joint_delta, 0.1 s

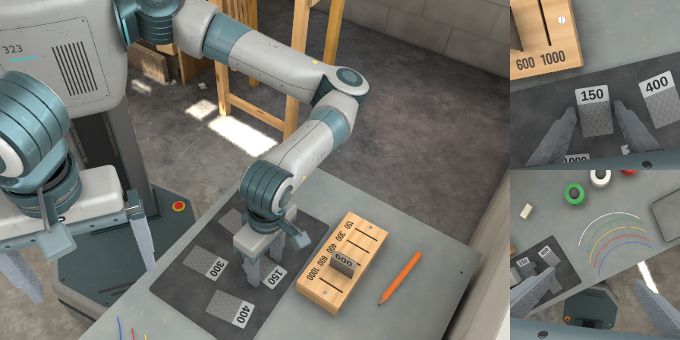R joints 119 -2 -102 52 -60 98 -127, 678 52 326, 0 0 -100, 0 -100 0, 128. L joints 66 52 -64 109 78 -100 85, 569 321 15, 0 0 -100, 54 -84 0, 62. Torso joints 631. Camera 1012 161 849, -63 20 -75, 30 95 0

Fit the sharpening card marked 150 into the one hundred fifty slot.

R499499500497500501499500 L497500498499497502499501
